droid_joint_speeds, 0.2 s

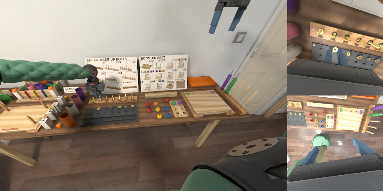R joints 21 119 0 116 124 -97 23, 489 -555 525, 0 0 -100, 0 -100 0, 110. L joints 101 23 -117 92 -80 67 -133, 813 21 79, 0 0 -100, -30 -95 0, 17. Torso joints 678. Base. Camera 137 -38 619, 69 -30 -66, -40 -92 0

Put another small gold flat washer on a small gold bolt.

[0.01, -0.01, -0.01, 0.00, 0.00, 0.00, 0.00, 0.00, -0.07, -0.09, 0.04, -0.33, 0.06, 0.05, -0.22, 1.00, 0.001, 0.000, 0.000, 0.00]
